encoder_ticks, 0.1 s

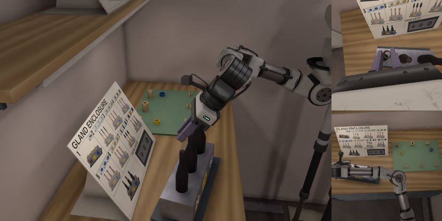R joints -11 109 -80 81 -107 98 80, 687 470 256, 56 9 -82, 16 -99 0, 22. Torso joints 626. Base. Camera 563 1127 708, 22 -84 -49, -97 -24 -1
1924,3292,1140,2975,829,3165,2962,22,626,0,0,2048

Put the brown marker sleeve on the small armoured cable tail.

1866,3287,1117,2924,815,3155,2965,0,626,0,0,2048
